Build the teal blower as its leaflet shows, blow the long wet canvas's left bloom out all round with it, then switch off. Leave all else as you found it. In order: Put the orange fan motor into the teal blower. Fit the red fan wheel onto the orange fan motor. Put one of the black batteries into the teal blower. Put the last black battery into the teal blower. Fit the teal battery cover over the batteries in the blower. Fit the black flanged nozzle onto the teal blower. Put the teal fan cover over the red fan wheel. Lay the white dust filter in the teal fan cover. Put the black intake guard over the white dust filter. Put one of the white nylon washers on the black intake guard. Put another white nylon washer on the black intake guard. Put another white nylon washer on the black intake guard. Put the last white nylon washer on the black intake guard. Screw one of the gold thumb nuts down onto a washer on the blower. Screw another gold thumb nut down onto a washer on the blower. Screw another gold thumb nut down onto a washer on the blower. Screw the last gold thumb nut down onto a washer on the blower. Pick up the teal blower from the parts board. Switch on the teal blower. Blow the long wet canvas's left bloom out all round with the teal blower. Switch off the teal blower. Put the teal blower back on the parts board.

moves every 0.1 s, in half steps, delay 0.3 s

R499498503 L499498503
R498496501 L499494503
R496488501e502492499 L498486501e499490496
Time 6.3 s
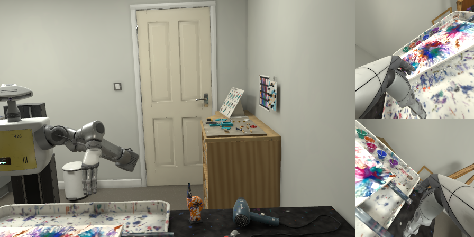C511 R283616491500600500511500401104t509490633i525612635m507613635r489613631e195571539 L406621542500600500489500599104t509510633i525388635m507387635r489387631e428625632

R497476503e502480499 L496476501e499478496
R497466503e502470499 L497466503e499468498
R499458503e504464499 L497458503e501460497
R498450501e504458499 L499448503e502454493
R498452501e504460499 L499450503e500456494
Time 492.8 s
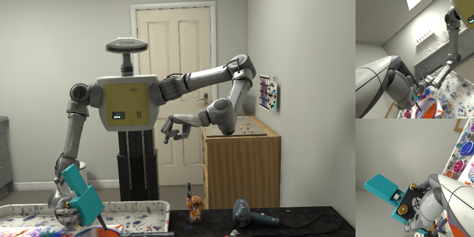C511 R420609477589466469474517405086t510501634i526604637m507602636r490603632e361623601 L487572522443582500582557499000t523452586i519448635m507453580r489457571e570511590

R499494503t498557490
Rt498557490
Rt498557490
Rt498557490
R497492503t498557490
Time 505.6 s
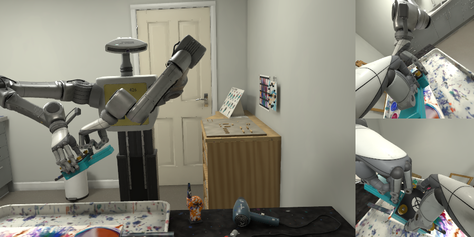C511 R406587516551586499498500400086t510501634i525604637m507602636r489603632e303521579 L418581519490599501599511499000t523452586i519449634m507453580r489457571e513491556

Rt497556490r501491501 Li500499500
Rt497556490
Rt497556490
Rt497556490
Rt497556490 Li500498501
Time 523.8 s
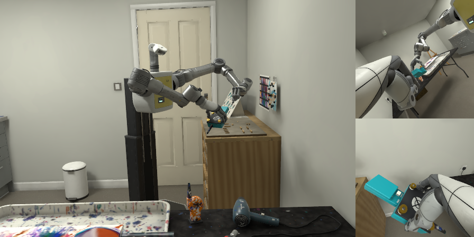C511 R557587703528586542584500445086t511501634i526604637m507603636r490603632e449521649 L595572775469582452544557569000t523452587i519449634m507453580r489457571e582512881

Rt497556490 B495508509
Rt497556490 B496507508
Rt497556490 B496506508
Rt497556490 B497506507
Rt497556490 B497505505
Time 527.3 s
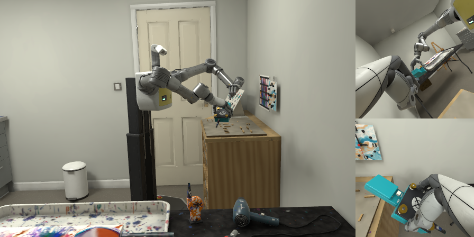C511 R571587743521586546591500459086t511501634i526604637m507603636r490603632e473521673 L598572820477582447533557575000t523452587i519449634m507453580r489457571e568512924

Rt497556490 B499508508
Rt497556490 B498509508
Rt497556490r500490501 B498509509
Rt497556490 B498509510
Rt497556490 B499510510
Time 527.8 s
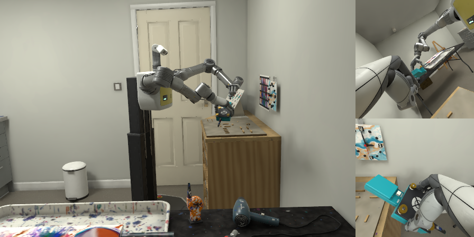C511 R575587751520586547592500462086t511501634i526604637m507603636r490603632e478521678 L599572829478582447531557576000t523452587i519449634m507453580r489457571e566512931

Rt497556490 B499510510
Rt497556490 B498510510
Rt497556490 B498511510
Rt497556490 B498511510
Rt497556490 B498511511
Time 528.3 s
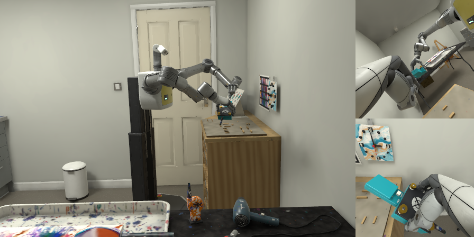C511 R579587760518586547594500465086t511501634i526604637m507603636r490603632e485521684 L600572839480582446528557577000t523452587i519449634m507453580r489457571e564512940

Rt497556490 B498511511
Rt497556490 B498511510
Rt497556490 B498510510
Rt497556490 B499510511
Rt497556490 B499510510
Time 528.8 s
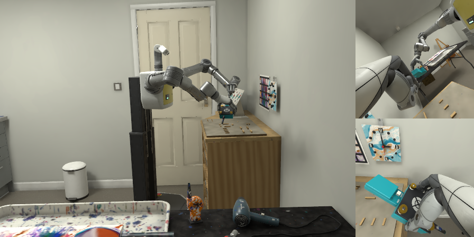C511 R583587772516586548595500469086t511501634i526604637m507603636r490603632e492521692 L600572851483582445525557578000t523452587i519449634m507453580r489457571e560512951

Rt497556490i499479502 B498510510
Rt497556490 B498510510
Rt497556490 B498510509
Rt497556490 B499509508
Rt497556490 B499508509
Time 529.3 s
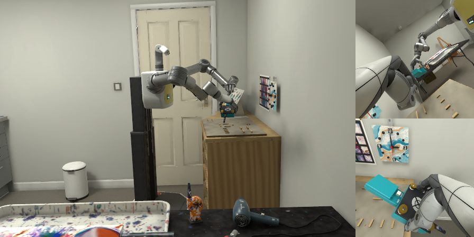C511 R586587783514586548596500473086t511501634i526604637m507603636r490603632e499521699 L601572863485582445522557579000t523452587i519449634m507453580r489457571e557512961

Rt497556490 B499508509
Rt497556490 B498508507
Rt497556490 B499507506
Rt497556490 B499507507
Rt497556490 B499506506
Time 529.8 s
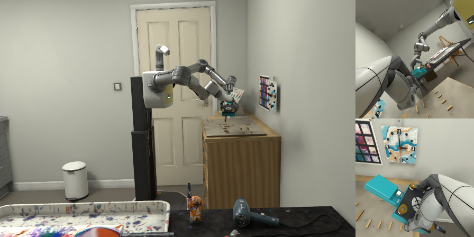C511 R589587792512586549597500476086t511501634i526604637m507603636r490603632e504521706 L601572873487582444519557580000t523452587i519449634m507453580r489457571e554512969

Rt497556490 B499505505
Rt497556490 B499505505
Rt497556490 B499504504
Rt497556490 B499503503
Rt497556490 B500503503
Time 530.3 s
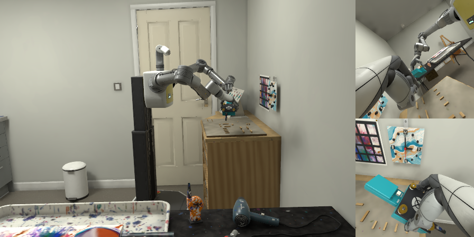C511 R590587799511586549598500478086t511501634i526604637m507603636r490603632e508521711 L601572880488582444518558580000t523452587i519449634m507453580r489457571e551512975

Rt497556490
Rt497556490
Rt497556490 B500501501
Rt497556490
Rt497556490 B499501501
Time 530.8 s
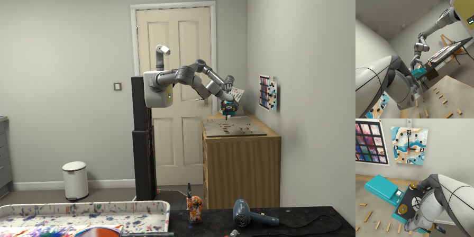C511 R591587803511586549598500479086t511501634i526604637m507603636r490603632e510521713 L600572884489582444517558580000t523452587i519449634m507453580r489457571e550512978

Rt497556490 B499502502
Rt497556490 B499504504
Rt497556490 B499505505
Rt497556490 B499506506
Rt497556490 B499507506
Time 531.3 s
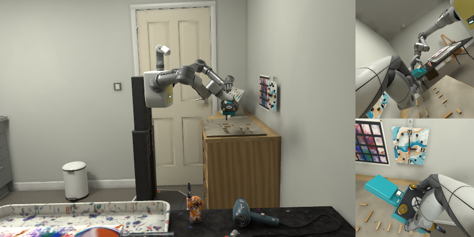C511 R591587804510586549598500480086t511501634i526604637m507603636r490603632e510521714 L600572885489582444516557580000t523452587i519449634m507453580r489457571e549512979

Rt497556490 B499508507
Rt497556490 B499508508
Rt497556490 B499508509
Rt497556490 B499509509
Rt497556490 B498510510
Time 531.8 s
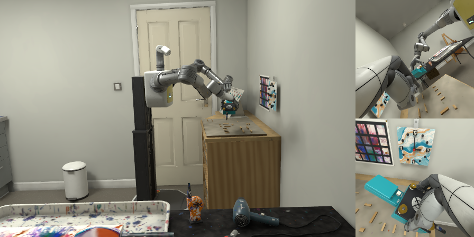C511 R593587810509586550598500482086t511501634i526604637m507603636r490603632e513521719 L600572892490582443514557581000t523452587i519449634m507453580r489457571e546512985

Rt497556490 B498510510
Rt497556490 B498510510
Rt497556490 B498511510
Rt497556490 B498511510
Rt497556490 B499510510
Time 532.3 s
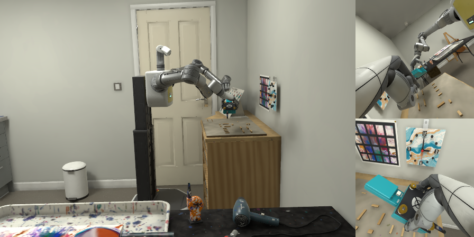C511 R594587821508586550599500486086t511501634i526604637m507603636r490603632e519521726 L598572902492582443511557581000t523452587i519449634m507453580r489457571e542512993

Rt497556490 B499510510
Rt497556490 B498510510
Rt497556490 B498509509
Rt497556490 B499508508
Rt497556490 B499508508
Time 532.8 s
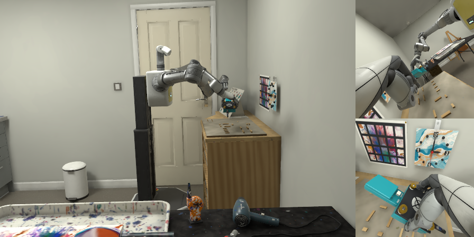C511 R596587832506586550599500489086t511501634i526604637m507603636r490603632e524521735 L597572914494582443508557581000t523452587i519449634m507453580r489457571e537512999

Rt497556490 B499507507
Rt497556490 B499506506
Rt497556490 B499505505
Rt497556490 B499505504
Rt497556490 B499504503
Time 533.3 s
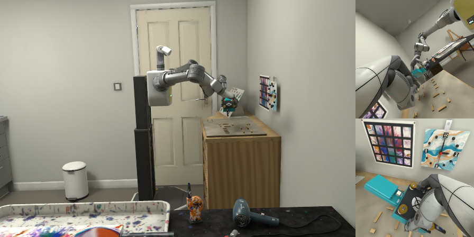C511 R597587841504586550600500492086t511501634i526604637m507603636r490603632e528521742 L595572923496582443506558582000t523452587i519449634m507453580r489457571e532512999

Rt497556490 B500502502
Rt497556490
Rt497556490
Rt497556490
Rt497556490
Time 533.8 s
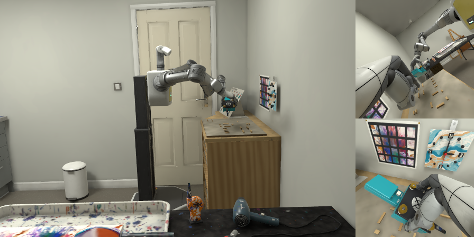C511 R597587846503586550600500494086t511501634i526604637m507603636r490603632e530521745 L594572927497582442505558582000t523452587i519449634m507453580r489457571e530512999

Rt497556490
Rt497556490
Rt497556490
Rt497556490
Rt497556490
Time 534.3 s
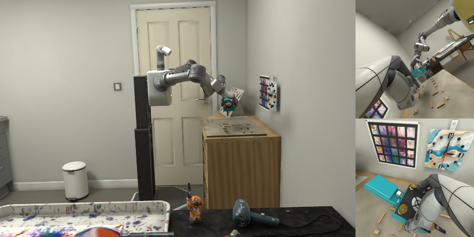C511 R597587845503586550600500494086t511501634i526604637m507603636r490603632e530521745 L594572927497582443505557582000t523452587i519449634m507453580r489457571e530512999

Rt497556490
Rt497556490
R497500503499492498500t497556490 L496502499503496501500
R497506510496482495500t497556490 L494506500505492502500
R497512516493470492500t497556490 L492510503507488502500
R498516524488458489500t497556490 L492516503510484503500
R497520528487450487500t497556490 L491520503513480506500
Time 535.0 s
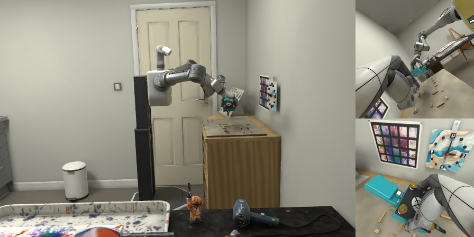C511 R597588846501587549600498501086t511501634i526604637m507603636r490603632e530521746 L594573927498583444502556583000t523452587i519449634m507453580r489457571e529511999

R496522531487448487500t497556490m500479498 L489524504515476507500
R496522531487446486500t497556490e538470544 L489526504515472507500
R495522534487446486500t497556490 L487528506517472507500
R495524534485446486500t497556490 L487528506517472507500
R496524533485444486500t497556490 L489528504517470507500
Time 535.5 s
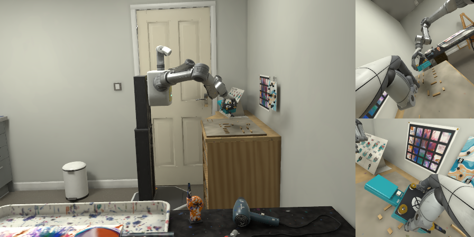C511 R596595854492593536588490546086t511501634i526604637m507603636r490603632e537517753 L592580928503589454481545587000t523452587i519449634m507453580r489457571e524510999

R496522533485444488500t497556490 L488530502519470506500
R494522532485446488500t497556490 L489530504520470508500
R494524532487446486500t497556490 L489530504518470509500
R494524532487446486500t497556490 L488530502517472507500
R493524530485448488500t497556490 L488530502519472506500
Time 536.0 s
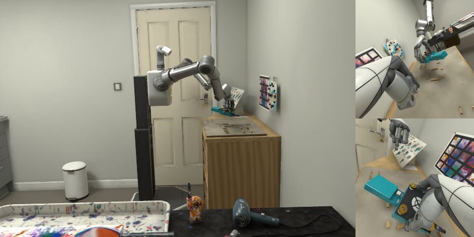C511 R595603863489598517551490586086t511501634i526604637m507603636r490603632e549505773 L590589931506596472454528584000t523452587i519449634m507453580r489457571e520507999

R492524526485452488500t497556490 L488530502520472508500
R494528519490464491500t497556490 L490528501518472509500
R495530510496482495500t497556490 L490524501515474507500
R497536503499494498500t497556490 L491520499514478504500e524498483
R496540499500498500500t497556490 L493516498512482504500e521508488
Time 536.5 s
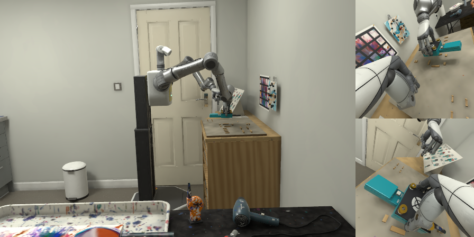C511 R595610870496600502509498600086t511501634i526604637m508603636r490603632e557501791 L588597933504599487433512573000t523452587i519449634m507453580r489457571e523503999

R497540499t497556490 L494514500510486505500e518510492
R497536499t497556490 L494512502507490502500
R497524499t497556490 L494506500504494501500
Rt497556490
Rt497556490
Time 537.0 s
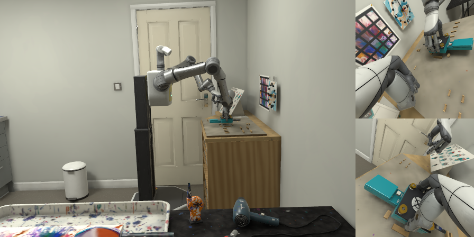C511 R595622871497600501503499600086t511501634i526604637m508603636r490603632e560510795 L587603934500600499420501561000t523452587i519449634m507453580r489457571e528502999

Rt497556490
Rt497556490
R497498499t497556490
Rt497556490 L499498498
Rt497556490 L500498494
Rt497556490
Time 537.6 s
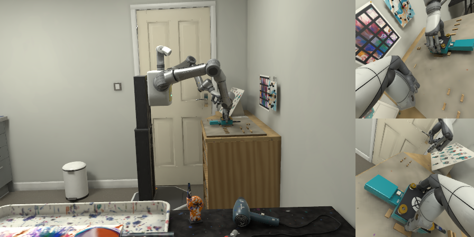C511 R594624871497600501503499600086t511501634i526604637m508603636r490603632e561513795 L586604934500600500419500559000t523452587i519449634m507453580r489457571e528503999

Rt497556490i498479502 L497498497
Rt497556490
Rt497556490
R497496499499500503500t497556490
R498494501496500506500t497556490
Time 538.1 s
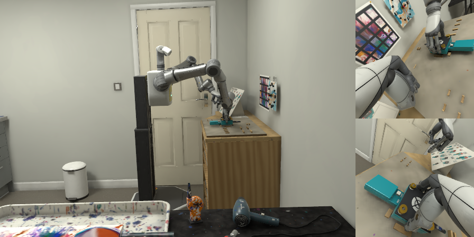C511 R595624871497600501503499600086t511501634i526604637m507603636r490603632e561513795 L586604933500600500419500559000t523452587i519449634m507453580r489457571e529503999

R500492500491500510500t497556490
R502490499489500512500t497556490
R502492499489498512500t497556490e507488552
R502494499491498510500t498556490e507500538
R501498497492500509500t498556490
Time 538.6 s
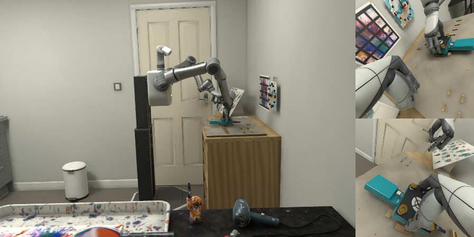C511 R595624871492600496503504600086t511501634i526604637m507603636r490603632e562510800 L586604933500600500419500559000t523452587i519449634m507453580r489457571e529503999

R499502498t498556490
R497506499t498556490e505518502
R497504499t498556490e504520494
R500500500t498556490e503516497
R501496502t498556490e504516501
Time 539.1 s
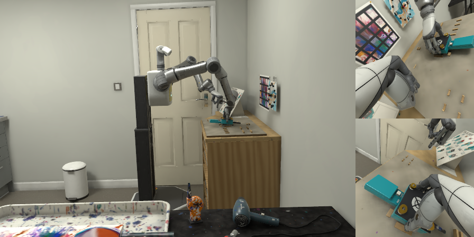C511 R595624871485598490502510599086t511501634i526604637m507603636r490603632e563509809 L586604933500600500420500559000t523452587i519449634m507453580r489457571e529503999

R501496502t498556490e502510499
R501496502t498556490e503510503
R501496502t498556490e504516499
R498498501503500497500t498556490e501512489
R497500499504500494500t498556490e501514483
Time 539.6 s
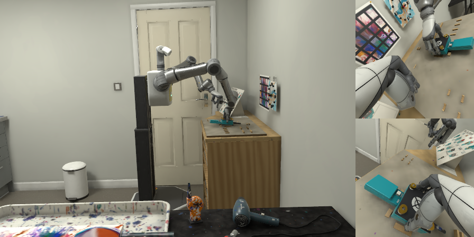C511 R596625871485598490502511599086t510501634i526604637m507603636r490603632e563512807 L586604933500600500419500559000t523452587i519449634m507453580r489457571e529503999

R497500497506500494500t498556490e501518478
R497500497506500494500t498556490
R495502498506500494500t498556490
R497502497506500494500t498556490
R497502497506500494500t498556490
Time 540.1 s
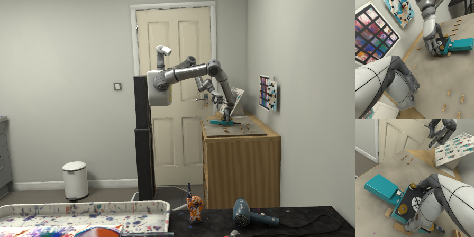C511 R596626871489599493502507600086t510501634i526604637m508603636r490603632e563514802 L586604933500600500420500559000t523452587i519449634m507453580r489457571e529503999

R497502497506500494500t498556490
R497502497508500493500t498556490
R497504497507500496500t498556490
R497502499t498556490
R496502499502500499500t498556490
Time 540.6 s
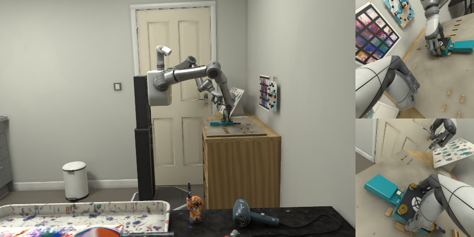C511 R595627871494600498503502600086t510501634i526604637m508603636r490603632e562517796 L586604933500600500419500559000t523452587i519449634m507453580r489457571e529503999

R496502499t498556490
R497502499t498556490
Rt498556490
R497498499t498556490
Rt498556490
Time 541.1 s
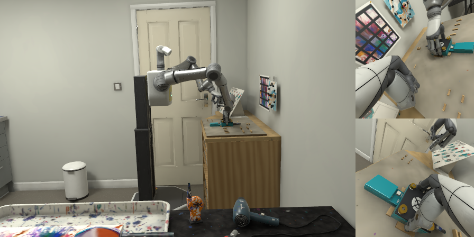C511 R595629871496600501503499600086t510501634i526604637m508603636r490603632e562520792 L587604933500600500419500559000t523452587i519449634m507453580r489457571e529503999

Rt498556490
Rt498556490
Rt498556490
R497500499t498543495i499484502m499484499r500493501
Rt498515501i500495501m500495500r500498500
R497498499t500499500i500500501m500501500r500501500
Ri500501500
R497496497m500501500r500501500
Rt500501500i500499500m500501500r500501500
Rt500499500i500501500m500503500r500503500
R497498499t499493500i499502500m500507500r500506500
R497496499t499491498i499503499r499507500
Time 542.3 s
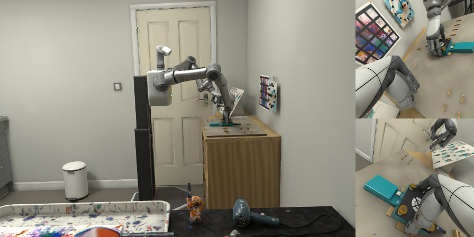C511 R595629871496600501503499600092t510498634i526607636m507605636r490605632e562521792 L586604933500600500419500559000t523452587i519449634m507453580r489457571e529503999

R497484499t499494499i498503499m499505499r499505499
R497470497i499504499
R497458497
R497450497i500502499r500501500
R497448499
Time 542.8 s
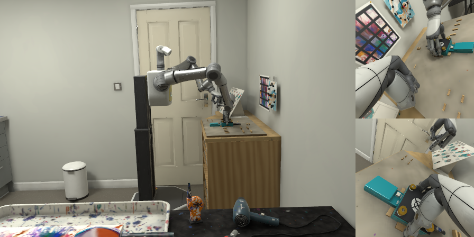C511 R595627871496600501503499600104t509490633i525609636m507612636r489612632e562519792 L586604933500600500419500559000t523452587i519449634m507453580r489457571e529503999

R497452499i500499500
R497460499
R499470498
R499482496
R497494497
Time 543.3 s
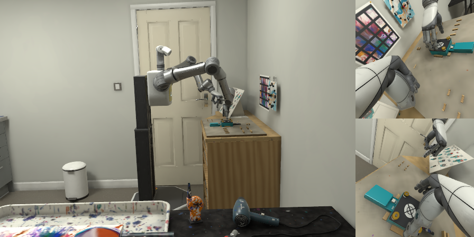C511 R595615871496600501503499600104t509490633i525613634m506613635r489613631e559509792 L586604933500600500420500559000t523452587i519449634m507453580r489457571e529503999

hold
hold
hold
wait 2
R499498496
hold
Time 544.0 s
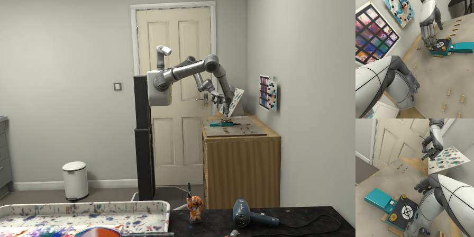C511 R595611871496600501503499600104t509489633i525612635m506613635r489613631e558506792 L586604933500600500419500559000t523452587i519449634m507453580r489457571e529503999

hold
hold
hold
hold
hold
hold
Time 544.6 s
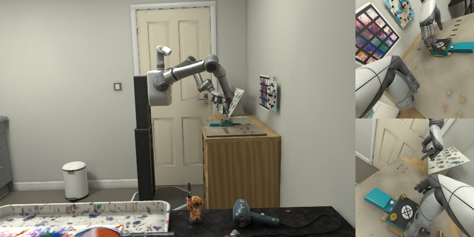C511 R595611870496600501503499600104t509489633i525612635m506613635r489613631e558506792 L586604933500600500419500559000t523452587i519449634m507453580r489457571e529503999

hold
hold
hold
hold
hold
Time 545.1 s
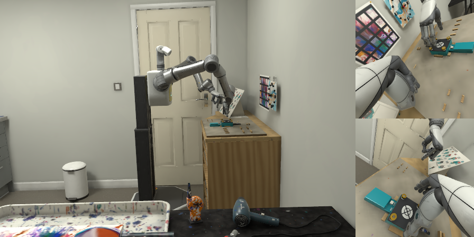C511 R595611870496600501503499600104t509489633i525612635m506613635r489613631e558506792 L586604933500600500419500559000t523452587i519449634m507453580r489457571e529503999

done
